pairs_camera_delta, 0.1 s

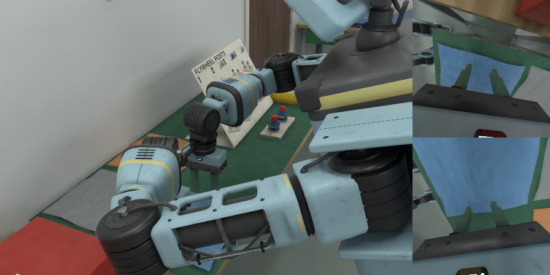R -3 138 1167, 4 88 47, -90 -17 40, 43. L -90 217 1021, 3 89 46, -90 -18 41, 43. Base. Camera 721, -4 -89 -46

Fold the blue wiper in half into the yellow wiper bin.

R: position x=-1 y=+15 z=+23 rotation rx=+0.0 ry=-0.1 rz=+0.1 | L: position x=+0 y=+15 z=+24 rotation rx=+0.2 ry=+0.0 rz=+0.3 | base forward=+0 left=+0 turn_left=+0.0
